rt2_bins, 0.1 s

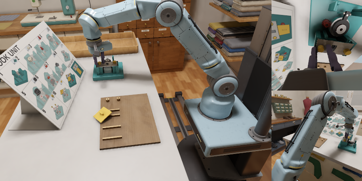R 619 -154 86, 0 0 -100, -94 -35 0, 24. Camera 533 727 542, -8 -81 -59, -99 12 -3

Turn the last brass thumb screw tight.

0 127 129 128 128 128 170 171
